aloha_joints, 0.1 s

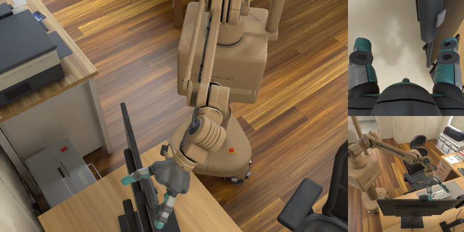R joints 1 57 96 -38 55 -66, 894 -123 1303, 57 -52 -64, 35 86 -38, 133, tips 0 -80 120, 70 41 119, -70 40 120. Torso joints 285. Camera 1296 5 2226, -58 -10 -81, -16 99 -1
[0.014, 1.001, 1.671, -0.670, 0.961, -1.152, 1.00, 0.000, -0.080, 0.120, 0.070, 0.041, 0.119, -0.070, 0.040, 0.120, 0.285]

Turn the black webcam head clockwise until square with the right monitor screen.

[-0.006, 0.946, 1.703, -0.681, 0.974, -1.133, 1.00, 0.000, -0.080, 0.120, 0.070, 0.040, 0.120, -0.070, 0.040, 0.120, 0.285]
